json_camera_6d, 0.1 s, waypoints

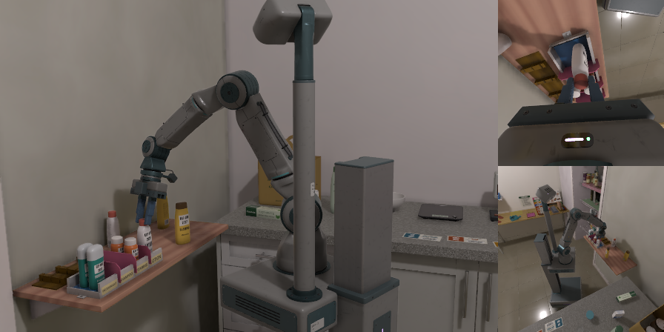R -324 166 1603, -16 98 -8, 81 8 -57, 27. Base. Camera 1501, -2 -98 -17
{"arm": {"position": [-0.324, 0.166, 1.603], "rotation": [0.558, 0.160, 0.815, 0.815, 0.082, -0.574], "gripper": 0.027}, "base": [0.000, 0.000, 0.000]}

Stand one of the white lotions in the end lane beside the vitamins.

{"arm": {"position": [-0.324, 0.167, 1.602], "rotation": [0.567, 0.146, 0.811, 0.810, 0.080, -0.581], "gripper": 0.037}, "base": [0.000, 0.000, 0.000]}
